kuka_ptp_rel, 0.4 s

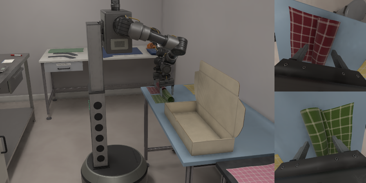R joints 72 8 -121 94 -58 -24 88, 418 -89 37, 7 -1 -100, -100 5 -7, 78. L joints 70 14 -115 94 -60 -26 77, 427 113 37, 7 0 -100, 100 -4 7, 78. Torso joints 889. Base. Camera -221 -1989 776, 20 92 -34, 98 -21 -1

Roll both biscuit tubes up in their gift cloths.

R: PTP_REL {A1 -0.14, A2 -1.28, A3 2.21, A4 -13.38, A5 -2.41, A6 21.58, A7 -10.20}
R: GRIP(74.8)
L: PTP_REL {A1 1.01, A2 -3.94, A3 0.21, A4 -14.63, A5 -3.62, A6 21.69, A7 -8.23}
L: GRIP(75.0)
